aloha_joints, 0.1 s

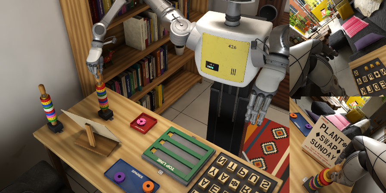R joints 68 133 -108 113 -35 26 121, 365 -588 1104, -1 2 -100, 98 20 0, 11, tips 15 31 134, 18 67 135, 7 48 68, -11 47 60. L joints 76 78 -28 118 -95 102 -125, 499 249 1338, 0 0 -100, -100 0 0, 104, tips 9 10 133, 25 -112 135, 6 -113 135, -11 -113 131. Torso joints 812. Base. Camera 1267 374 1990, -62 -46 -63, -55 83 -7
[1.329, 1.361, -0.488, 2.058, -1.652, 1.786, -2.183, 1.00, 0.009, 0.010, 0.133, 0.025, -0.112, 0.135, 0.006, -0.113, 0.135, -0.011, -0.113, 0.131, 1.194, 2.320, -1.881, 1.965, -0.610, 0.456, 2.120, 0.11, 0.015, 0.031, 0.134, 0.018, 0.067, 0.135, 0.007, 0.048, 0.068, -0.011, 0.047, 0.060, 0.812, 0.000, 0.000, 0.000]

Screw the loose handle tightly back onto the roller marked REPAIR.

[1.335, 1.356, -0.491, 2.059, -1.654, 1.790, -2.179, 1.00, 0.009, 0.010, 0.133, 0.025, -0.112, 0.135, 0.006, -0.113, 0.135, -0.011, -0.113, 0.131, 1.189, 2.324, -1.883, 1.964, -0.609, 0.434, 2.132, 0.00, 0.015, 0.047, 0.130, 0.019, 0.055, 0.131, 0.007, 0.048, 0.067, -0.011, 0.047, 0.060, 0.812, 0.000, 0.000, 0.000]
